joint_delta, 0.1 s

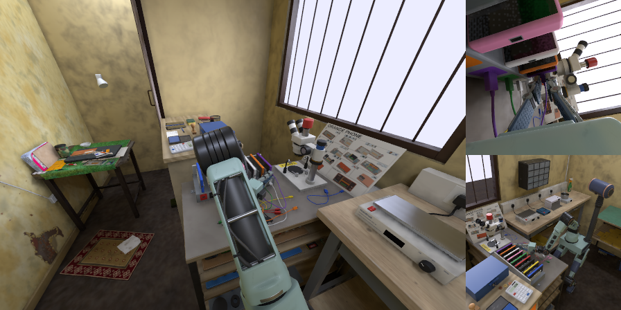R joints -12 44 -20 124 -124 71 87, 566 -276 914, 54 -84 0, 0 0 100, 13. Torso joints 227. Base. Camera 6 106 1391, 83 -27 -48, -31 -95 0

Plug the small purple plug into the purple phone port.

R499495500514491505511512
